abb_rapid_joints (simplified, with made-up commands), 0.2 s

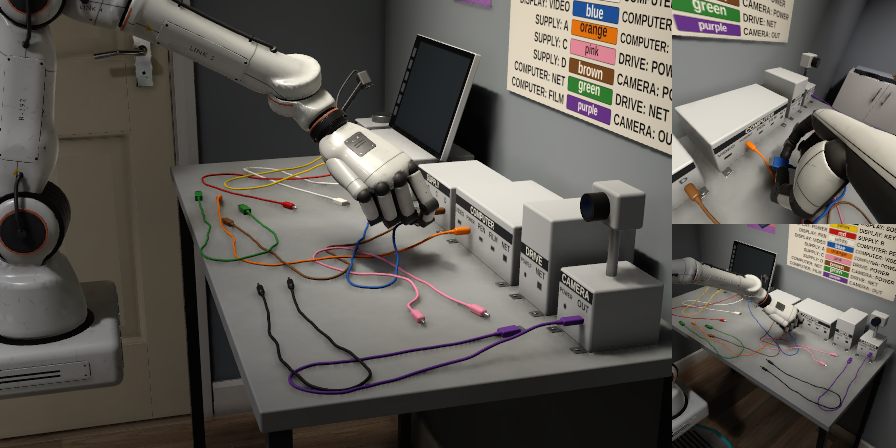R joints 5 1 117 -60 40 98, 651 -132 855, 40 11 -91, 33 -94 4, 4, tips 25 49 154, 28 83 157, 9 64 89, -14 62 79, -31 59 72. Torso joints 290. Base. Camera 186 -1503 1327, 23 92 -31, 97 -24 -1
MoveAbsJ [5.5,0.7,116.7,-60.1,39.8,98.1], v10, fine, tool0;
g_MoveTo 3.7;
Set_thumb [24.5,48.9,154.0];
Set_index [28.4,83.4,156.9];
Set_middle [9.4,64.4,88.9];
Set_ring [-14.2,61.5,79.3];
Set_little [-31.4,59.3,71.9];
Set_torso [289.5];
Set_base [0.0,0.0,0.0];

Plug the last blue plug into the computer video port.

MoveAbsJ [-0.3,2.9,114.9,-67.6,51.4,107.8], v150, fine, tool0;
g_MoveTo 0.0;
Set_thumb [26.7,68.0,144.7];
Set_index [29.1,63.7,145.4];
Set_middle [9.4,64.1,89.3];
Set_ring [-14.4,61.9,79.1];
Set_little [-30.3,59.2,72.5];
Set_base [-0.1,0.1,0.0];
